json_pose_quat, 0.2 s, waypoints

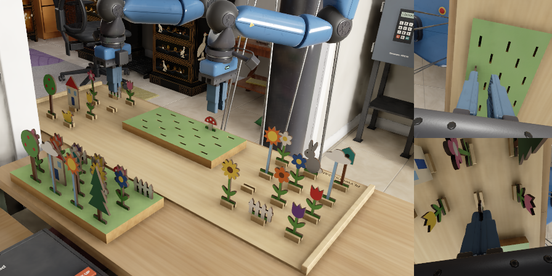R 430 -296 85, 0 0 -100, -100 2 0, 3. L 384 36 109, 0 0 -100, 100 -2 0, 18. Base. Camera 1197 602 516, -72 -52 -45, -61 79 5
{"right": {"position": [0.430, -0.296, 0.085], "rotation": [0.001, 0.700, -0.714, 0.002], "gripper": 0.003}, "left": {"position": [0.384, 0.036, 0.109], "rotation": [0.001, 0.714, 0.700, -0.002], "gripper": 0.018}, "base": [0.000, 0.000, 0.000]}

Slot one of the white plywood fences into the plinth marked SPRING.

{"right": {"position": [0.423, -0.273, 0.097], "rotation": [0.002, 0.701, -0.714, 0.000], "gripper": 0.000}, "left": {"position": [0.409, 0.073, 0.126], "rotation": [0.001, 0.714, 0.700, -0.001], "gripper": 0.020}}
